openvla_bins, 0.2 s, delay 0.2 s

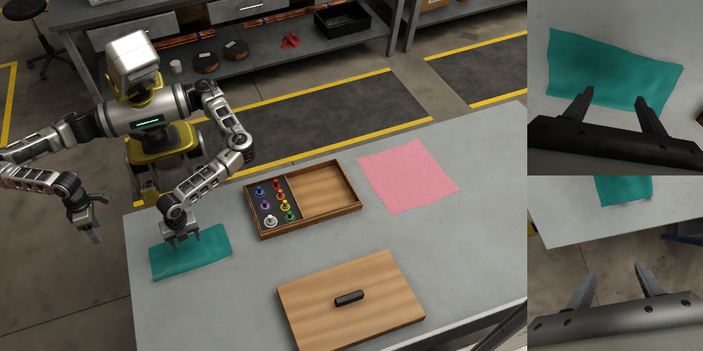R -530 179 1291, 14 73 67, 33 60 -73, 63. L -255 217 1340, 8 62 78, 93 -33 16, 69. Base. Camera 1238, -8 -62 -78

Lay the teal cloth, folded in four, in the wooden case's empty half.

128 128 128 128 128 128 147 128 132 133 128 128 128 150 128 128 128
